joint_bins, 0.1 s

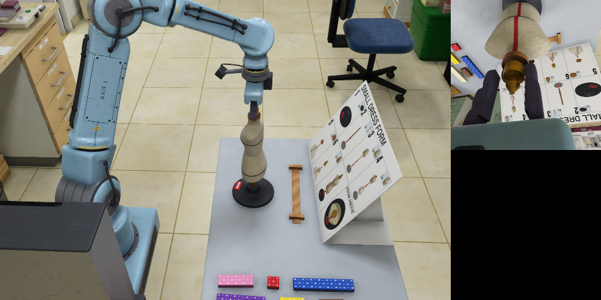R joints 19 25 -45 101 -2 74 3, 349 -370 322, 0 0 -100, 100 -6 0, 34. Torso joints 541. Base. Camera -571 -374 971, 75 7 -66, 7 -100 -3

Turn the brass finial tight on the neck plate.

134 123 139 131 122 124 92 121 128 128 128 128
